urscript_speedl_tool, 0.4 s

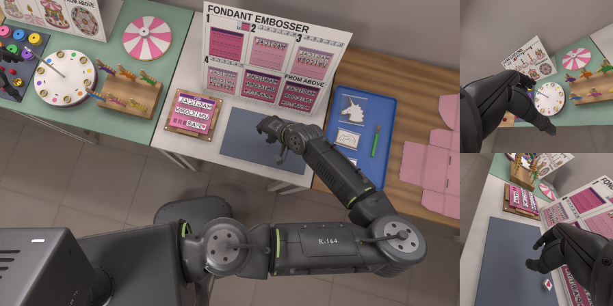R 99 829 222, -7 100 -6, -65 0 76, 13, tips 13 22 104, 13 57 105, 6 37 62, -8 34 55, -18 33 50. L -499 559 291, 0 100 0, 17 0 -99, 81, tips 13 10 103, 18 -89 104, 3 -90 105, -11 -90 102, -24 -88 86. Base. Camera 909, -1 98 20, 100 1 0

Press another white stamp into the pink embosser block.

speedl(in_tool([-0.101, -0.154, 0.014, 0.04, -0.13, -0.69]), a=5) # right
rq_move(216) # right
set_thumb([0.000, 0.000, 0.000]) # right
set_index([0.000, 0.000, 0.000]) # right
set_middle([0.000, 0.000, 0.000]) # right
set_ring([0.000, 0.000, 0.000]) # right
set_little([0.000, 0.000, 0.000]) # right
speedl(in_tool([0.001, 0.000, 0.000, 0.00, 0.00, 0.00]), a=5) # left
rq_move(0) # left
set_thumb([0.000, 0.000, 0.000]) # left
set_index([0.000, 0.000, 0.000]) # left
set_middle([0.000, 0.000, 0.000]) # left
set_ring([0.000, 0.000, 0.000]) # left
set_little([0.000, 0.000, 0.000]) # left
set_base([0.000, 0.000, 0.000])
